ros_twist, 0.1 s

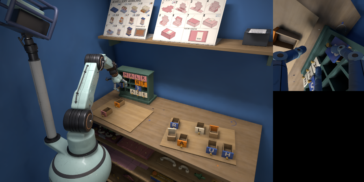R 652 271 147, 38 0 -93, 93 -3 38, 71, tips 0 -43 146, 38 22 146, -38 22 146. Base. Camera -456 -702 871, 72 52 -47, 56 -83 -6

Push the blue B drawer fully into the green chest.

twist: {linear: {x: 0.060, y: 0.009, z: -0.004}, angular: {x: 0.00, y: 0.00, z: 0.00}}
gripper: {position: 0.070}
thumb: {thumb_x: 0.000, thumb_y: 0.000, thumb_z: 0.000}
index: {index_x: 0.000, index_y: 0.000, index_z: 0.000}
middle: {middle_x: 0.000, middle_y: 0.000, middle_z: 0.000}
cmd_vel: {linear: {x: 0.000, y: 0.000}, angular: {z: 0.00}}
